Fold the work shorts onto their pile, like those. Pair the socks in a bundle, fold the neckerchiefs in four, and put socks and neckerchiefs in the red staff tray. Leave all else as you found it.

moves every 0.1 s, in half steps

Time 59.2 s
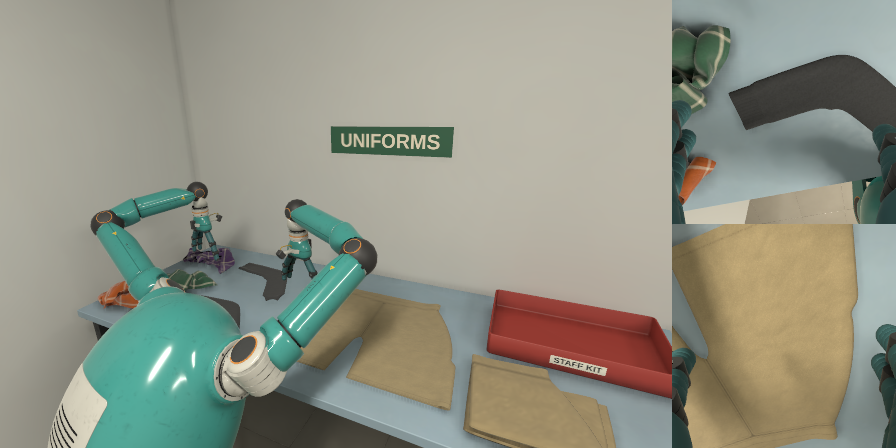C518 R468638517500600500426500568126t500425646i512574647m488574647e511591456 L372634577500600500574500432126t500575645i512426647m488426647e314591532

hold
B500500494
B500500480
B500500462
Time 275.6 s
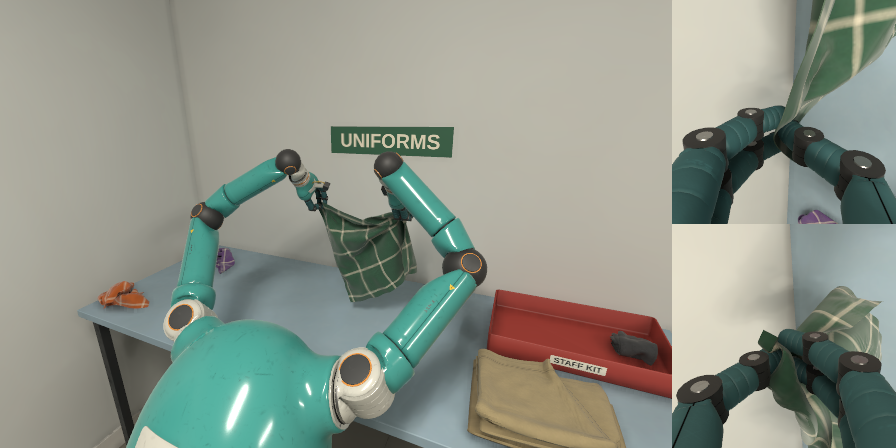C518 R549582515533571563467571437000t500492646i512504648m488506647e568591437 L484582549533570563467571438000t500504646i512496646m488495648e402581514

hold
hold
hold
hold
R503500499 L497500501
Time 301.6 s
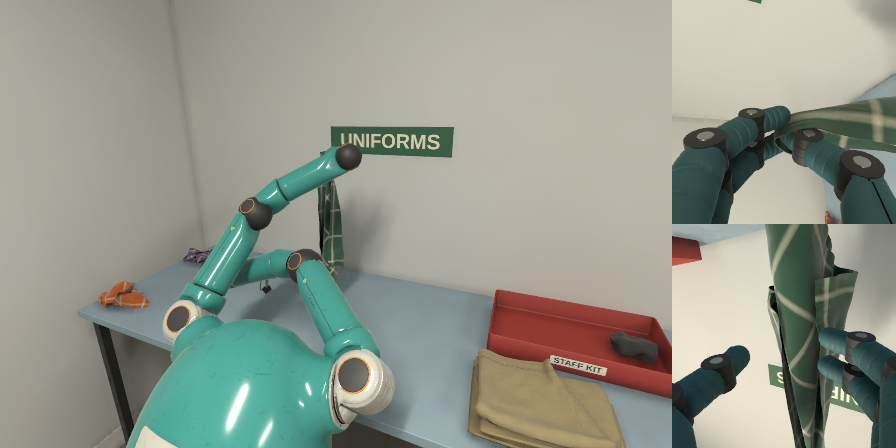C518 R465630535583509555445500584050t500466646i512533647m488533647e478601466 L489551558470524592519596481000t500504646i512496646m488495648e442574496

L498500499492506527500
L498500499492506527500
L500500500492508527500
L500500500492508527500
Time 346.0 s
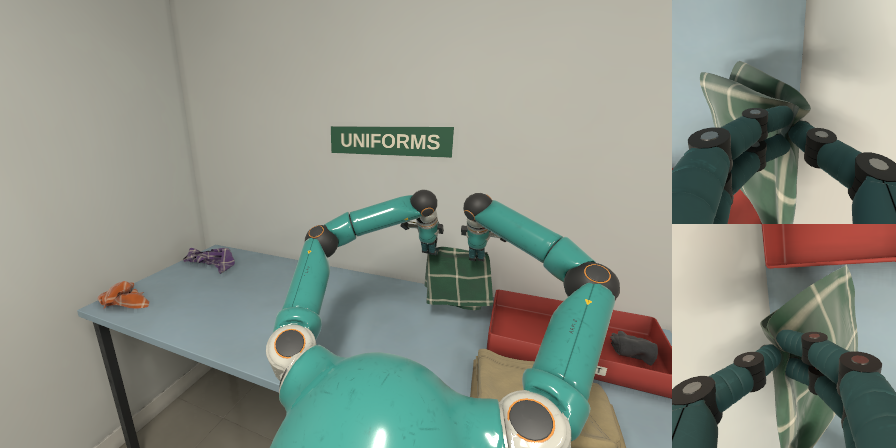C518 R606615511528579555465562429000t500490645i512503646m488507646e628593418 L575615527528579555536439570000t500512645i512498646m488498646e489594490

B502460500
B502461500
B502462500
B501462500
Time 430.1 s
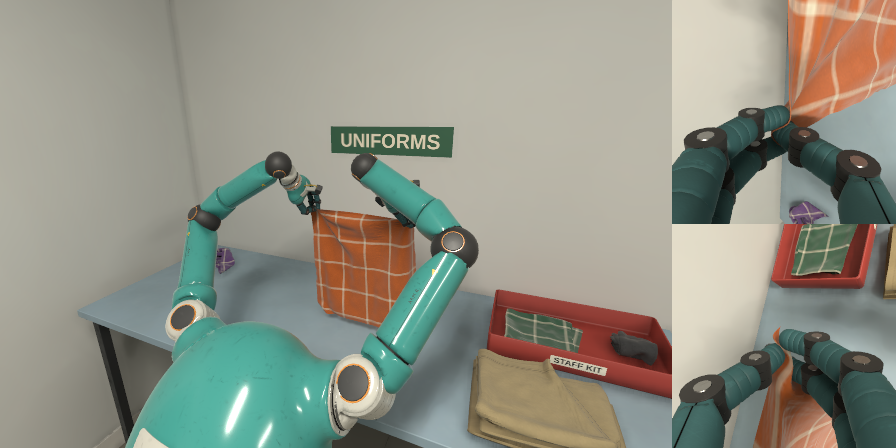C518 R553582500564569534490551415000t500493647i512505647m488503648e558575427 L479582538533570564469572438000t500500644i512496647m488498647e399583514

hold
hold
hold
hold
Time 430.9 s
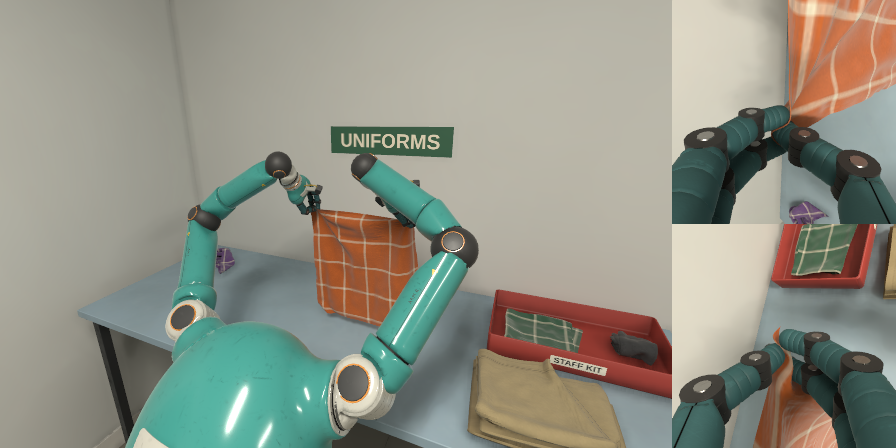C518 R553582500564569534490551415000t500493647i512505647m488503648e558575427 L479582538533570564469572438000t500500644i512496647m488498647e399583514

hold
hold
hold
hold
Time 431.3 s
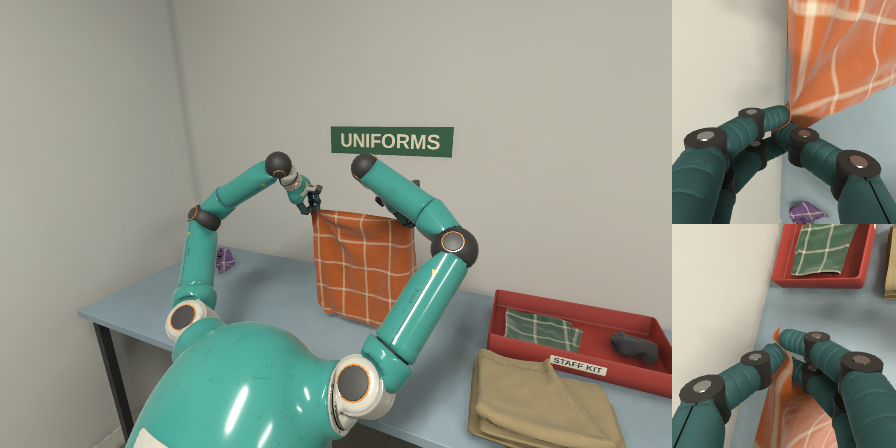C518 R553582500564569534490551415000t500493647i512505647m488503648e558575427 L479582538533570564469572438000t500500644i512496647m488498647e399583514

hold
hold
hold
hold
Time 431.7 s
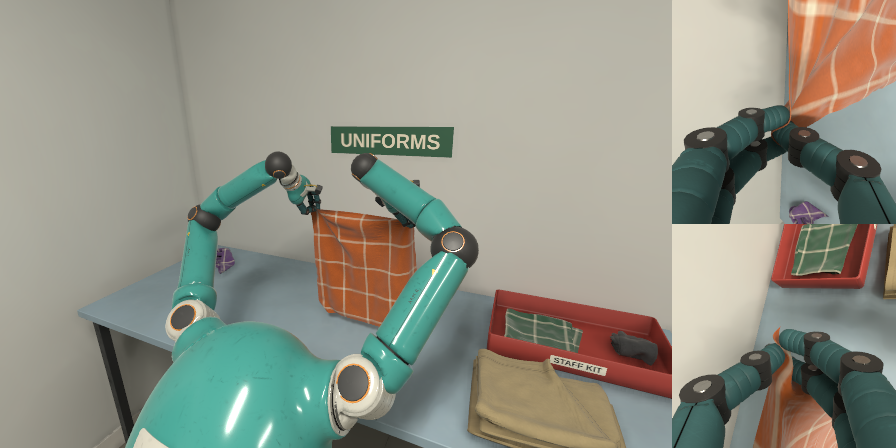C518 R553582500564569534490551415000t500493647i512505647m488503648e558575427 L479582538533570564469572438000t500500644i512496647m488498647e399583514

hold
hold
hold
hold
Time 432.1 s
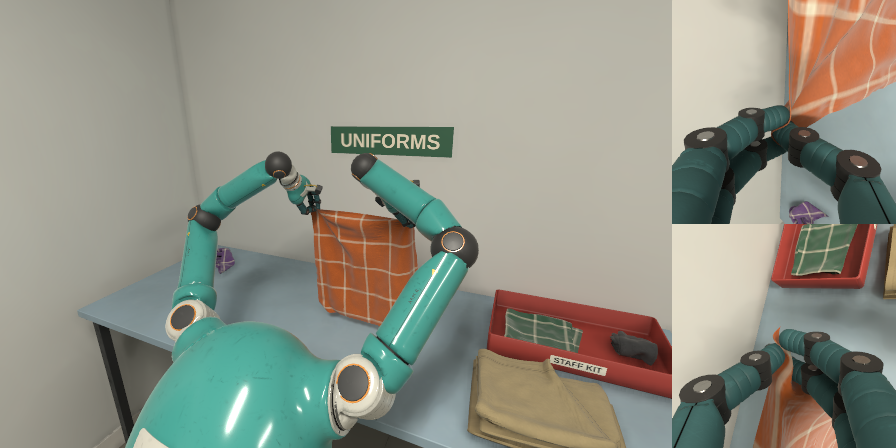C518 R553582500564569534490551415000t500493647i512505647m488503648e558575427 L479582538533570564469572438000t500500644i512496647m488498647e399583514

hold
hold
hold
R503502503 L502502505
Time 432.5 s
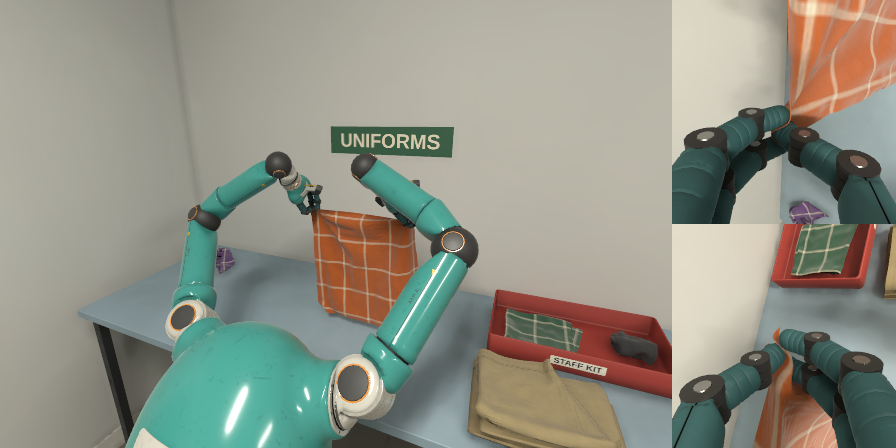C518 R553582500564569534490551415000t500493647i512505647m488503648e558575427 L479582538533570564469572438000t500500644i512496647m488498647e399583514

R508500514503500499500 L508502514503500499500
R515500527505498498500e499500504 L515504527
R522502543507498498500e499504508 L522504543505500498500
R528504554510498497500e498510516 L530504555508500497500
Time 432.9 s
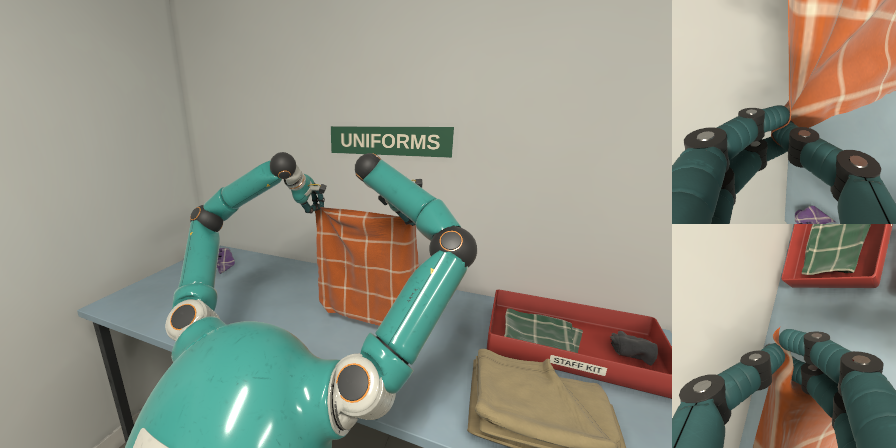C518 R557582506564567537491555417000t500493647i512505647m488503648e558575428 L482582544534567566470574440000t500500644i512496647m488498647e401584515

R532506560510496495500e498514521 L533504558508500497500
R532504562510496495500e498514521 L532506560508500497500
R530504561510496495500e498512523 L532506560510502495500
R530506561512496496500 L532506560510502495500
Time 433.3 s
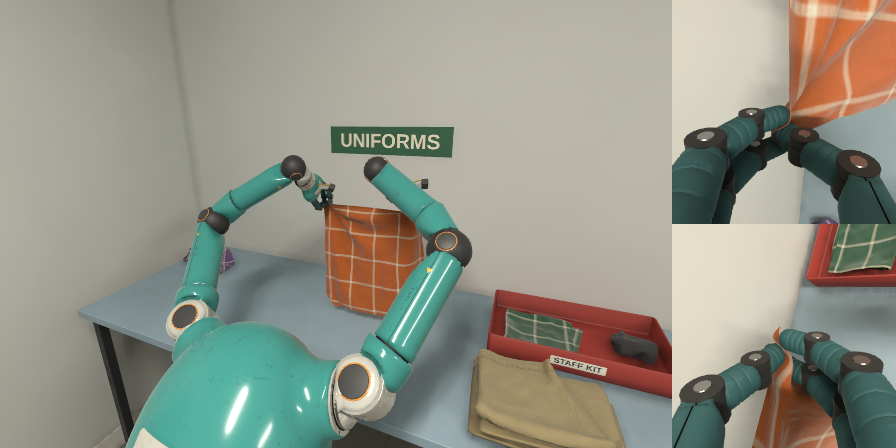C518 R563583517564563543495560420000t500493647i512505647m488503648e557578433 L489583555535563569471578444000t500500644i512496647m488498647e405586517

R530506559512496496500 L531506557508500497500
R531506557510496497500 L531506557508500497500
R529504557512496498500 L531506557509500495500
R529506559512496498500 L531508557509500495500
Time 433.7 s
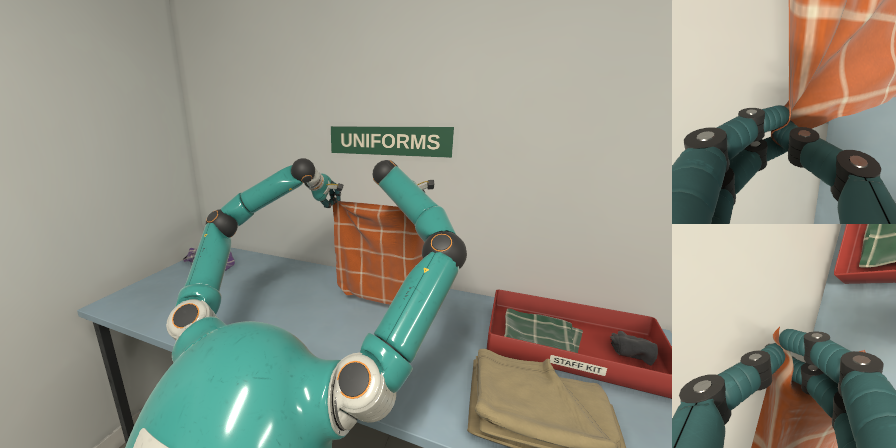C518 R570584532564558551498567426000t500493647i512505647m488503648e556582438 L496584570537558573474582449000t500500644i512496647m488498647e410589519

R531508557511496500500 L529510557
R531512557510496502500 L529510557505500498500
R529512557510496502500 L529512557505500498500
R527516556510494502500 L529516557505500498500
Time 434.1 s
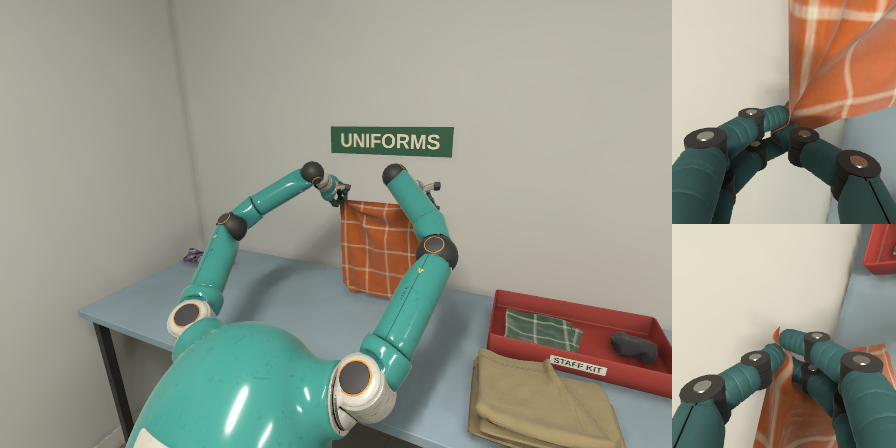C518 R576586545562555556499572431000t500493647i512505647m488503648e554586445 L502587582538555575475584451000t500500644i512496647m488498647e417591520

R528520554511494500500e494518521 L529520557506500496500
R526524549512494503500 L527524551506500496500
R516534530512494509500 L514534529503500499500
R502544507511494515500 L500542506499500502500
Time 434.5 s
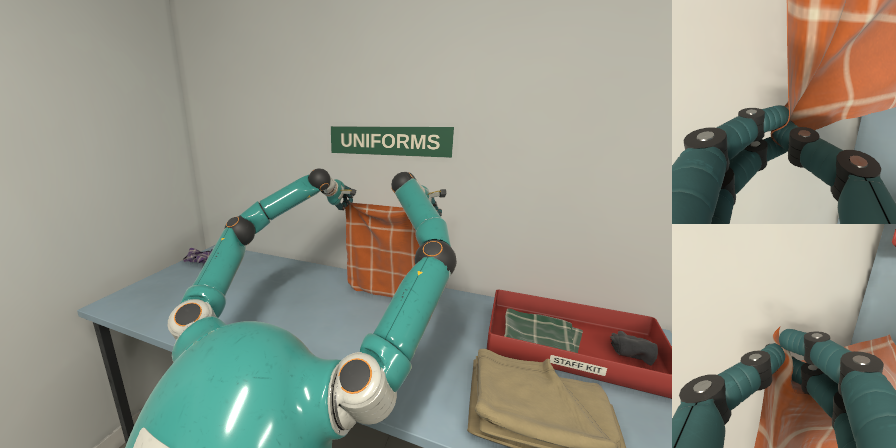C518 R580593553556553563499577437000t500493647i512505647m488503648e555590448 L507593591538553576476585453000t500500644i512496647m488498647e423595521

R490544481510496519500 L485544483495500502500
R479542466507496520500 L476544467492500503500
R473542459502496518500 L472544461490500505500
R475546460498498516500 L472544461490500505500e459504505
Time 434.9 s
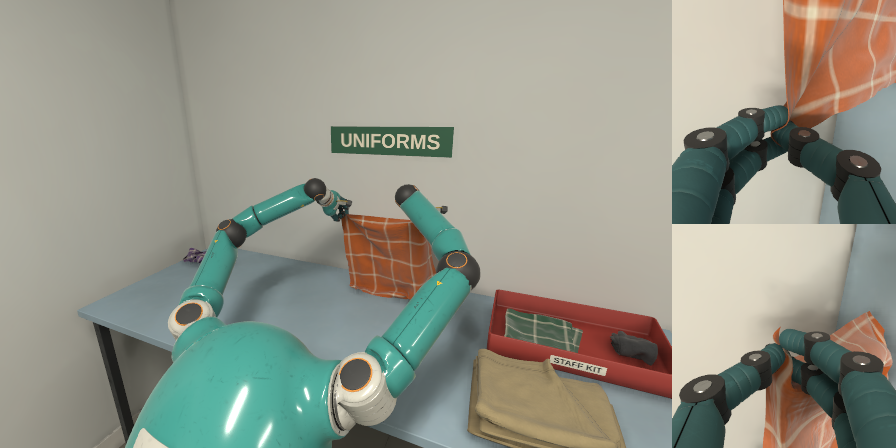C518 R576603546547558567490579439000t500493647i512505647m488503648e566594440 L502603584537558573474582449000t500500644i512496647m488498647e415598524

R476544463497498514500 L472546461491500505500
R474544462495498513500 L472544461491500505500
R475544460495498513500e522504470 L474544462490500505500
R475544460496498511500 L475544460490500505500
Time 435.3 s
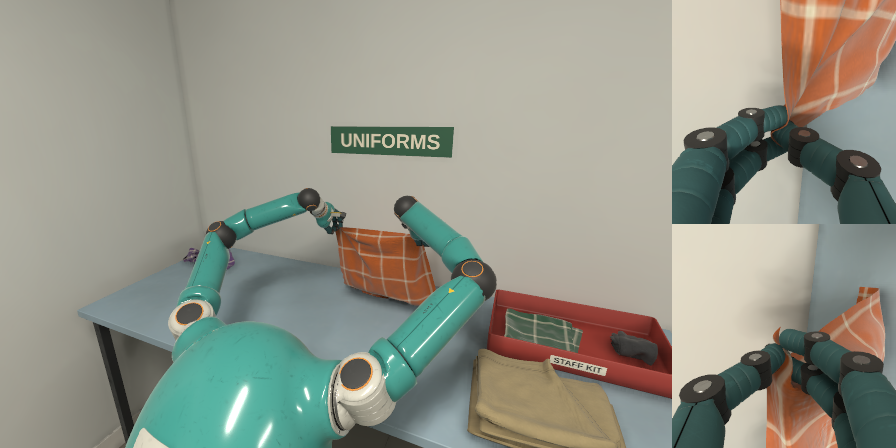C518 R570613538541564566483576437000t500493647i512505647m488503648e572596433 L496613575535563569471577444000t500500644i512496647m488498647e407600525

R477544461496498511500 L475546460491500505500
R477544461493498512500 L474544462491500505500
R477544461493498512500 L474544462490500505500
R475542460496500511500 L473544459490500505500
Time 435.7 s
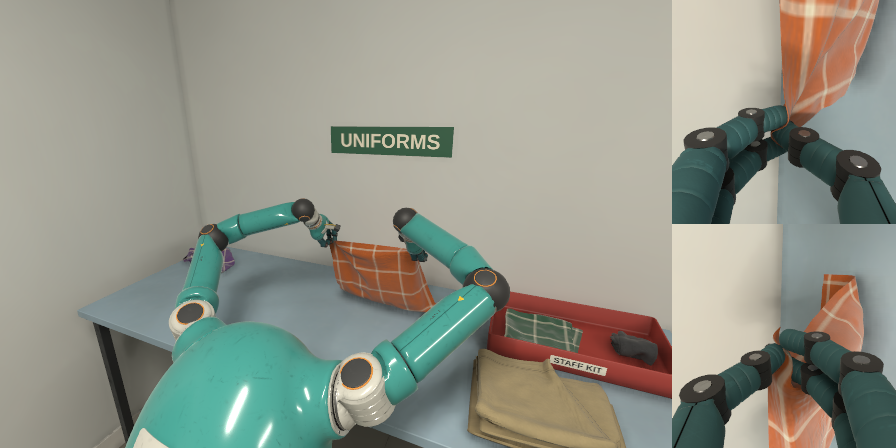C518 R565622529534569564477572434000t500493647i512505648m488503648e577599427 L490623567533569565469573439000t500500644i512496647m488498647e400602525

R475542460496502511500 L473542459491500507500
R475542460494504510500 L475542460491500507500
R475542460492504510500 L475542460490500505500
R475542460493506508500 L473544459490500505500
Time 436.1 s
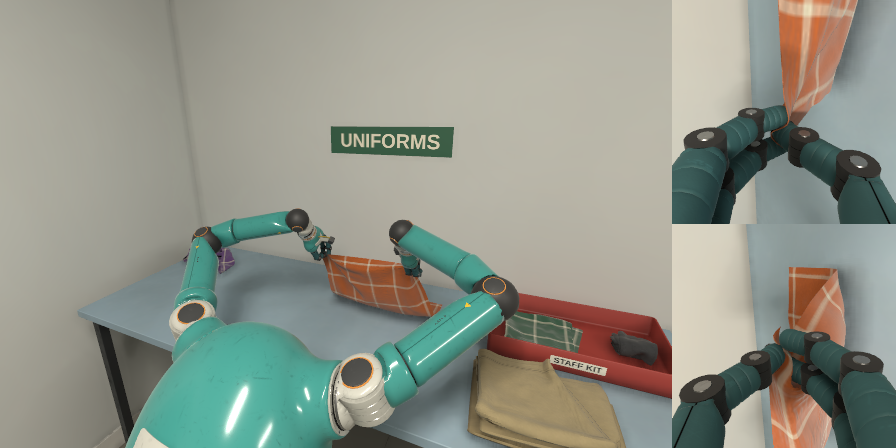C518 R559632520531574560471567432000t500493647i512505648m488503648e580601423 L485632558531574560466567434000t500500644i512496647m488498647e395604525

R475542460493506508500 L473542459490500505500e478502496
R474542457492506510500e506502485 L473542459491500505500
R474542457492506510500e506500485 L474542457491500505500
R475540460494506509500 L474540457490500505500
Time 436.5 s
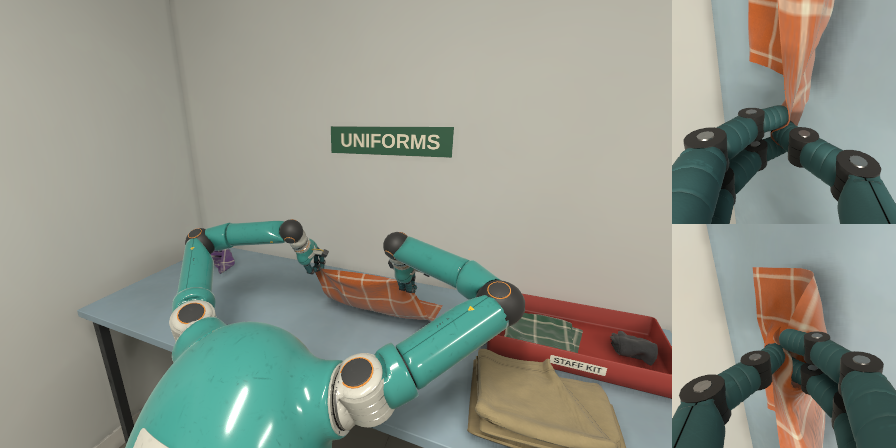C518 R553641510528579554463561430000t500493647i512505648m488503648e581602419 L479641548528579555464562430000t500500644i512496647m488498647e390605525

R475542460492506510500 L474542457489500506500
R476540458492506510500 L475542460491500507500
R479536461494506509500 L478536463491500505500
R481532467495504507500 L478530468492500503500
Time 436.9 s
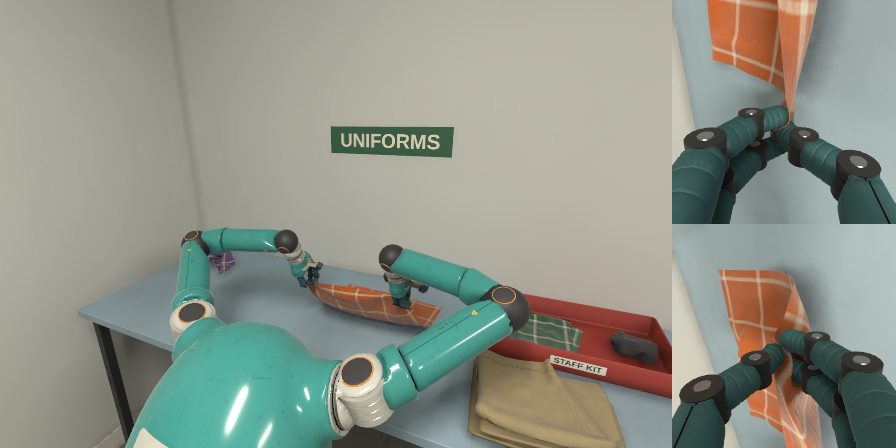C518 R548649502526583550456556429000t500493647i512505648m488503648e583604417 L474650540525583549461555426000t500500644i512496647m488498647e386607524

R484524476496504505500 L484522476495500502500
R490516483496502505500 L490516483495498502500
R495508491 L495508491
hold
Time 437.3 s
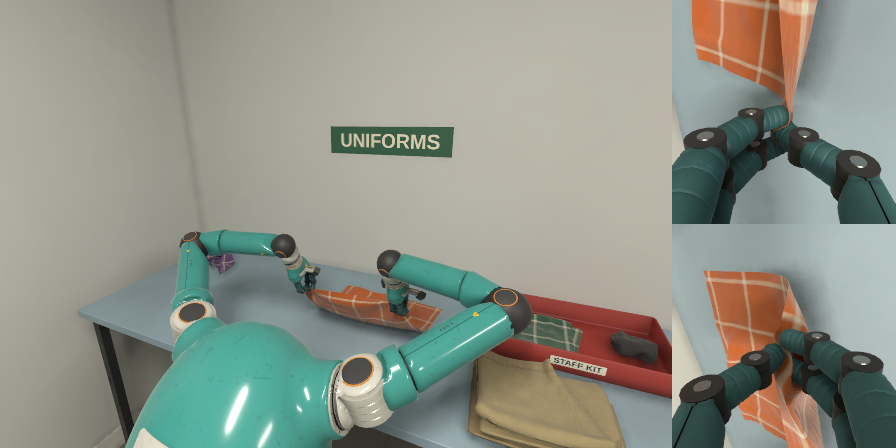C518 R546652498524585547454553428000t500493647i512505648m488503648e583605416 L472653536524585547462553424000t500500644i512496647m488498647e385608524

R500500500 L500500500
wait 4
R498502493496500500500 L495502490497500501500
R495504485492498503500 L492502477492500503500
R492508477488496504500 L488502465488498504500
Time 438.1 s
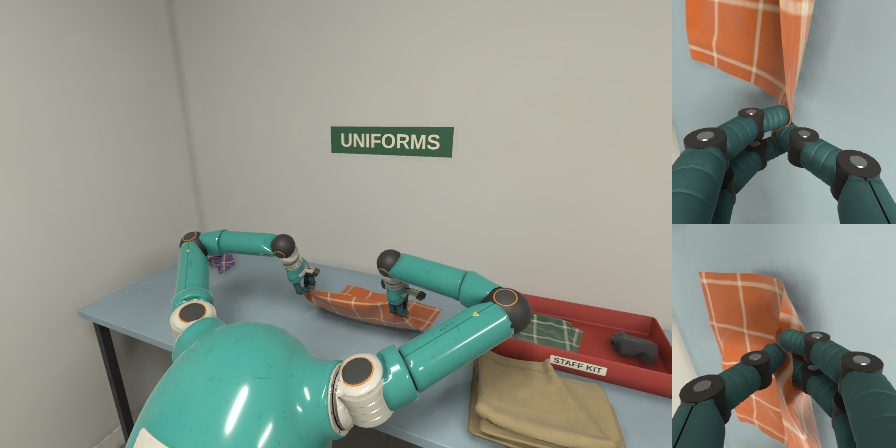C518 R545653497523586545454550427000t500493647i512505648m488503648e583605416 L471653534523586545461550423000t500500644i512496647m488498647e385608524

R489510472483496504500 L485504456485496505500
R488510470483496506500 L482504452483496506500
R489510468483494506500 L480504451482496508500e501488496
R489510468483492506500 L480504451482494508500e501488496
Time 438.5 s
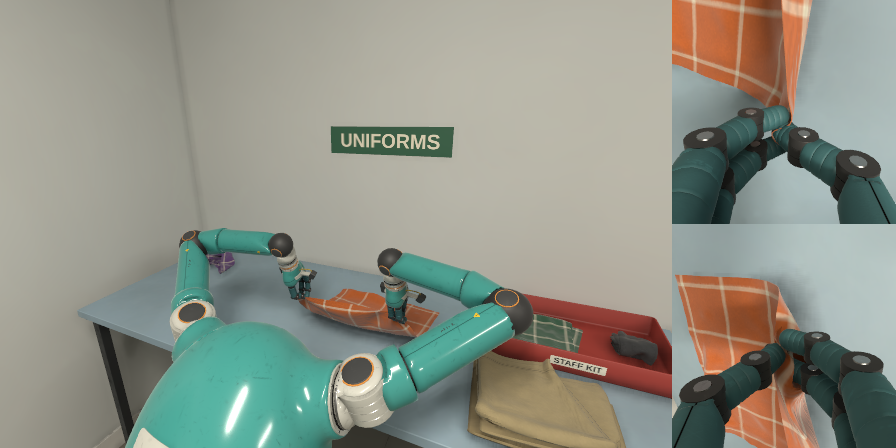C518 R543655490518592535455539420000t500493647i512505648m488503648e584605415 L467654524518592535462539416000t500500644i512495647m488498647e385606524

R488508470483494506500e498494493 L482504454484494509500e503490499
R489506472483494506500 L482504459484496507500
R491506475485494505500 L484502464487496506500
R495506481490496505500 L488502471490496505500t500485492
